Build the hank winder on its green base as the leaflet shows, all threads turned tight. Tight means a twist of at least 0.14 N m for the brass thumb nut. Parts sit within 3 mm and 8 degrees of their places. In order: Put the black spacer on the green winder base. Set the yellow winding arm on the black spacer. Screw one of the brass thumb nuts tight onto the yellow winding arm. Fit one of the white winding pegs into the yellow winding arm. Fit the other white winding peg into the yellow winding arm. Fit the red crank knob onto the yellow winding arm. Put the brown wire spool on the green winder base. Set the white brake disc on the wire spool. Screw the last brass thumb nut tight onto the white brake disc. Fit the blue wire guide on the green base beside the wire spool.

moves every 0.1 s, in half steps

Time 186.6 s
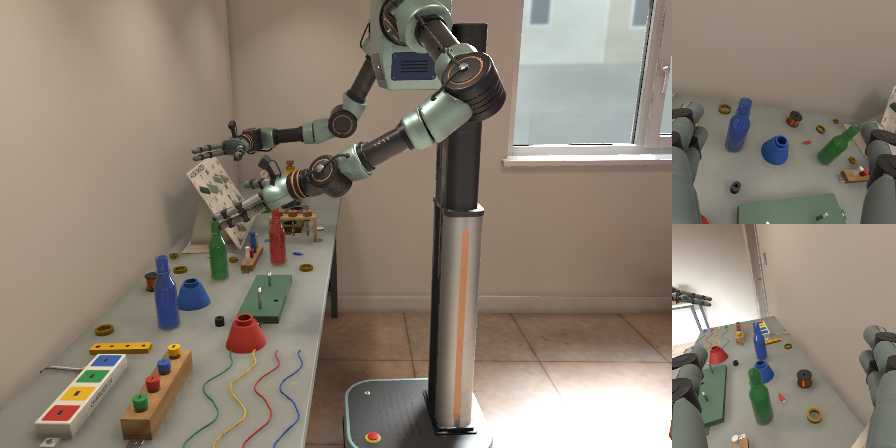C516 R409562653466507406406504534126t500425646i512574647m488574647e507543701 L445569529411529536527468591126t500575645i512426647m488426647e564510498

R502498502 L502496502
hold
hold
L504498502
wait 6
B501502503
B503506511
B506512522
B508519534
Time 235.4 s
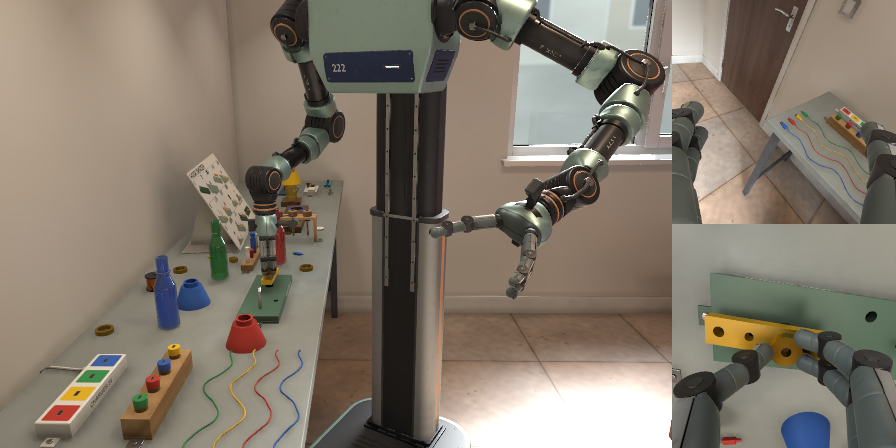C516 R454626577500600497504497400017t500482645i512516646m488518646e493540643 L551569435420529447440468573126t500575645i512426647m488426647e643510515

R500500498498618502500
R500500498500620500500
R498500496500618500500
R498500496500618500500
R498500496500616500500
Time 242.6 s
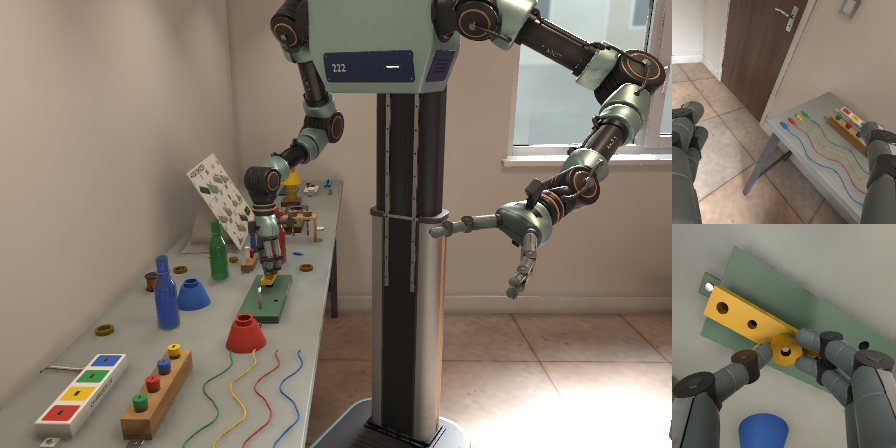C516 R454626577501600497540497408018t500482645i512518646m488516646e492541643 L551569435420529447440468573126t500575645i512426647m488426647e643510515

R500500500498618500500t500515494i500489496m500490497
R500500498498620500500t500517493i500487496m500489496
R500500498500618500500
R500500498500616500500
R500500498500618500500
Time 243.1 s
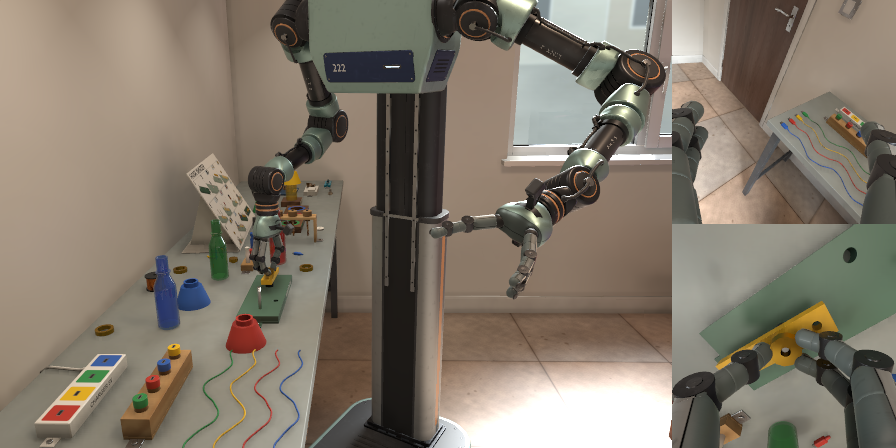C516 R454626577498600497446497416018t500482645i512517646m488516646e495540642 L551569435420529447440468573126t500575645i512426647m488426647e643510515

R498500498500618500500
R498500496500618500500
R498500496500618502500
R496500498500616502500
R496500498500618500500
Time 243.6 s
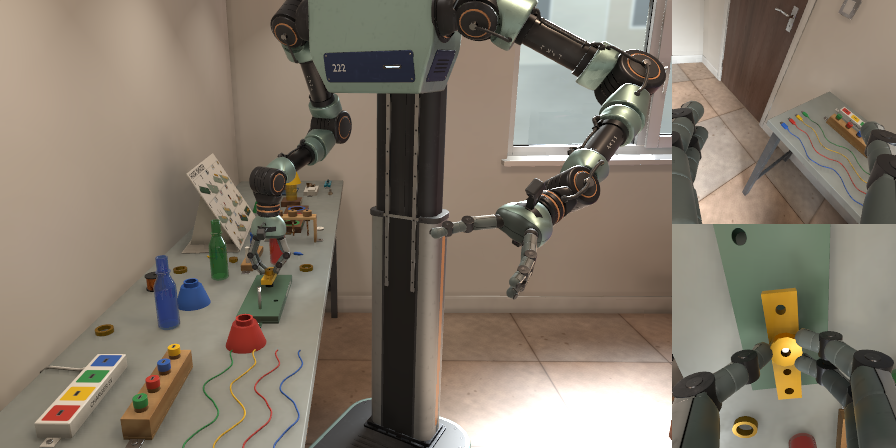C516 R455626577496600501402496521018t500482645i512517646m488516646e497541639 L551569435420529447440468573126t500575645i512426647m488426647e643510515

R496500498500616500500
R496500498500614500500
R496500498500616500500
R494500498500612500500
R494500500500614500500
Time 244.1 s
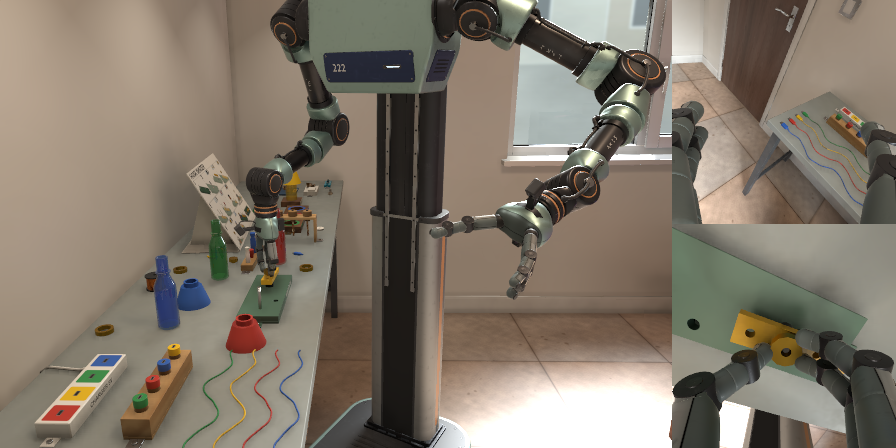C516 R454626576500600504470496595018t500482645i512518646m488516646e495543638 L551569435420529447440468573126t500575645i512426647m488426647e643510515

R494500500500614500500
R496500500500592500500
R496500500500548500500
R496500502500514500500
hold
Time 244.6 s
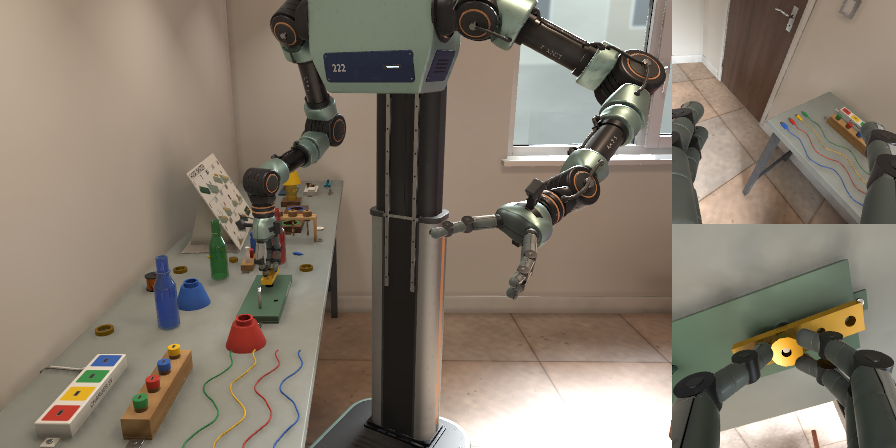C516 R454627576502600503532496595018t500482645i512518647m488517646e493543638 L551569435420529447440468573126t500575645i512426647m488426647e643510515

hold
R498498502500498500500t500509497i500492498m500494498
R498498502500496500500t500501500i500499500m500499500
R498498500500494500500t500499500i500501500m500501500
R498498500500486500500t500498500i500502500m500503500
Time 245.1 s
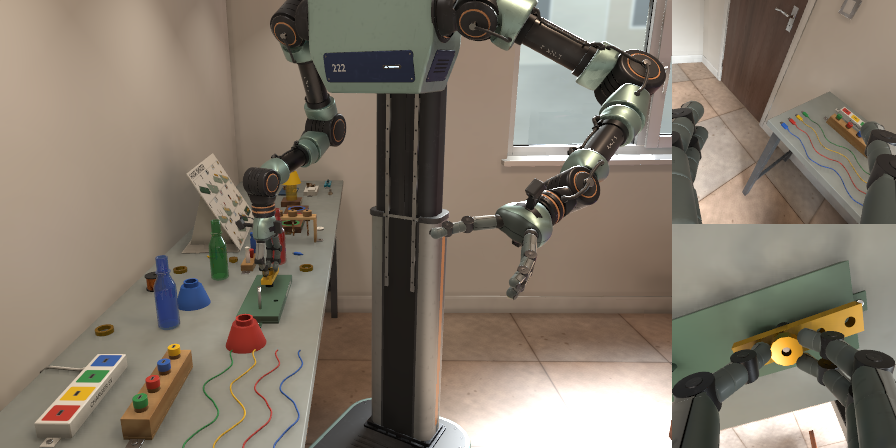C516 R454626576502600503530496595020t500481646i512519647m488518647e493543638 L551569435420529447440468573126t500575645i512426647m488426647e643510515

R498498502500448500500t500497500i500503500m500504500
R500498502500408500500t500495500i500504500m500505500
R500498502500388500500m500505500
R500500502500386500500m500503500
R500500502500384500500m500501500
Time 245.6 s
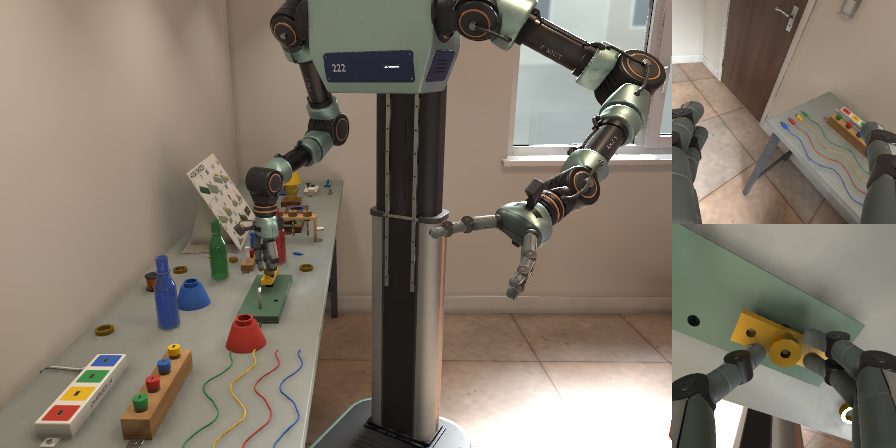C516 R454626576498600504445496583031t500476646i512524647m488524647e495543638 L551569435420529447440468573126t500575645i512426647m488426647e643510515

R502500502500384500500i500500499
R502500504500386500500
R500500504500384498500
R500498504500384498500
R498498504500384500500
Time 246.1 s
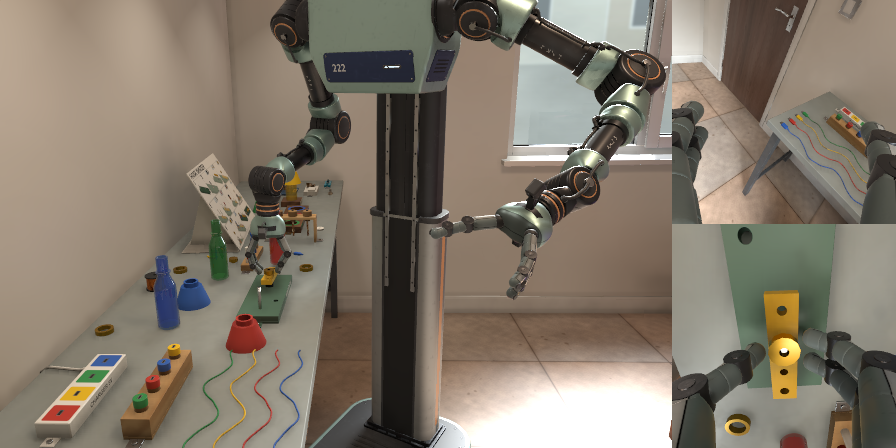C516 R454626577496600500400496492031t500476646i512524646m488524647e496541639 L551569435420529447440468573126t500575645i512426647m488426647e643510515

R498500504500384500500
R498500502500386500500
R498500502500386500500
R498500502500386500500
R498500502500386498500
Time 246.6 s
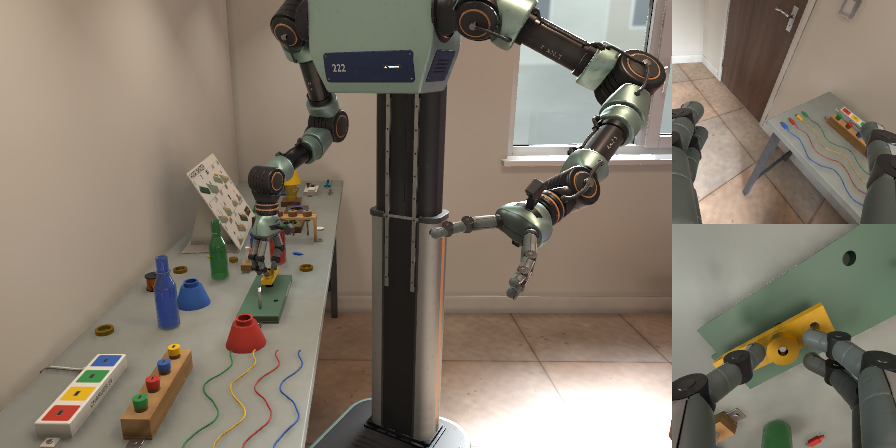C516 R454626577497600497449496414031t500476646i512524646m488524647e495540642 L551569435420529447440468573126t500575645i512426647m488426647e643510515

R498500502500384498500
R496500502500386500500
R498500502500384500500
R498498500500384500500
R498498500500386500500
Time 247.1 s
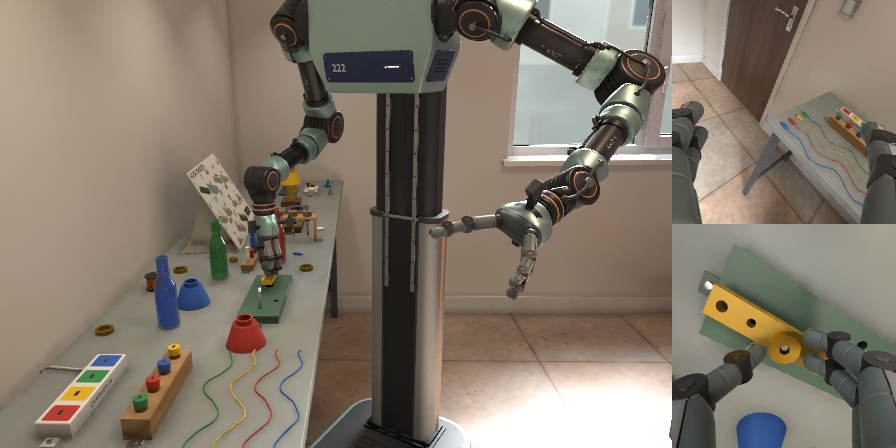C516 R454626577502600497560497420031t500476646i512524646m488524647e492541643 L551569435420529447440468573126t500575645i512426647m488426647e643510515

R498500500500384500500
R498500500500386500500
R498500500500384500500
R498500500500384500500
R500500500500384500500
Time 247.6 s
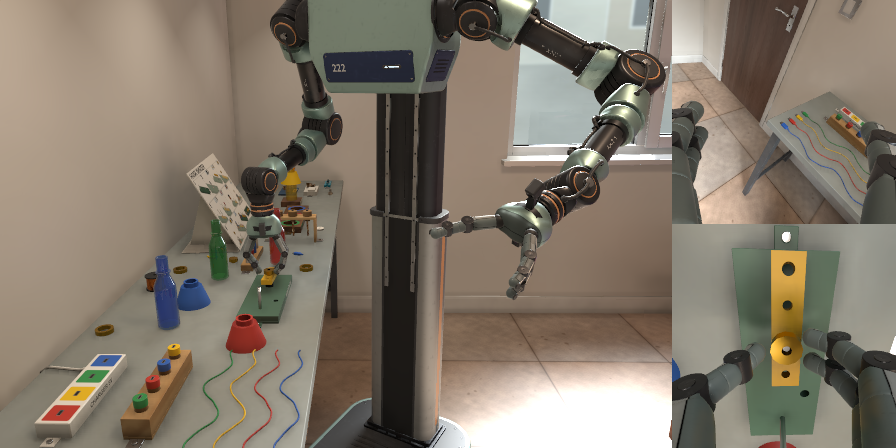C516 R453626577503600500599497514031t500476646i512524646m488524647e490542641 L551569435420529447440468573126t500575645i512426647m488426647e643510515

R500498500500384500500
R500498500500388500500
R500498500500418500500
R500500500500464500500
hold
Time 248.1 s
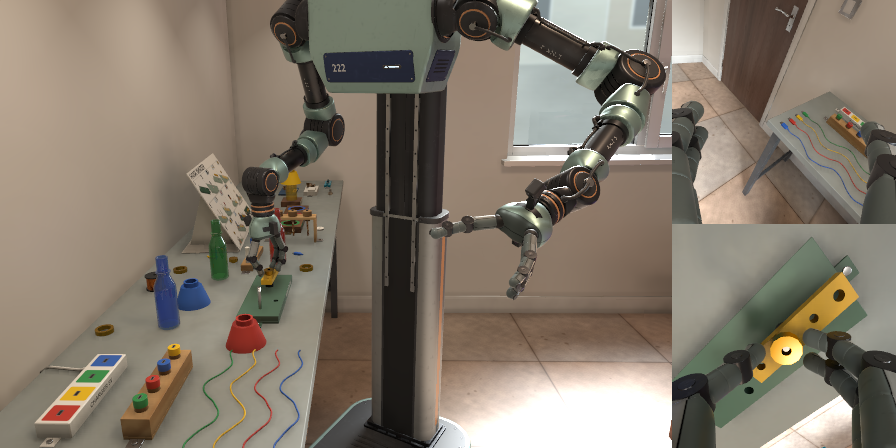C516 R454626576502600502568497573031t500476646i512524646m488524647e492543639 L551569435420529447440468573126t500575645i512426647m488426647e643510515

hold
R498500502500502500500t500502500i500499500m500498500
Rt500505500i500496500m500495500
R500500502500502500500t500505500m500495500
R500500502500504500500t500505500i500496500m500495500
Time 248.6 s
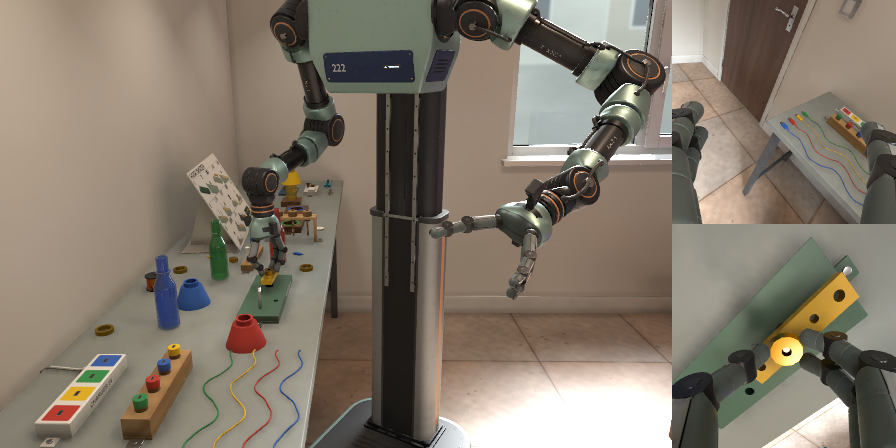C516 R454626576502600503569496572023t500480646i512520646m488520647e492543639 L551569435420529447440468573126t500575645i512426647m488426647e643510515

R500500502500506500500t500505500i500496500m500495500
R498500502500508500500t500503500i500496500m500499500
R498500502500518500500t500500499i500496501
R498502502500534500500t500505498i500498499m500496498
R498502502500564500500t500512496i500494498m500490497
